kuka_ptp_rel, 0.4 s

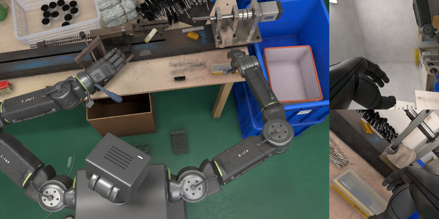R joints 109 71 -120 85 87 -39 14, 600 -457 804, 4 0 -100, 100 5 4, 60, tips 13 3 104, 18 76 106, 3 76 105, -11 77 103, -24 77 91. L joints 110 51 -82 130 39 -29 24, 486 -19 1125, 84 -38 -39, 13 84 -53, 26, tips 13 -20 104, 18 -58 105, 4 -59 105, -10 -59 102, -23 -61 92. Torso joints 557. Base. Camera -9 -175 1983, 34 2 -94, -7 -100 -4

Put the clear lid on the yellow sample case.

R: PTP_REL {A1 1.14, A2 12.97, A3 2.95, A4 18.54, A5 -28.13, A6 3.96, A7 22.75}
L: PTP_REL {A1 -0.04, A2 -0.01, A3 -0.04, A4 -0.09, A5 0.00, A6 0.08, A7 -0.04}
L: GRIP(25.3)
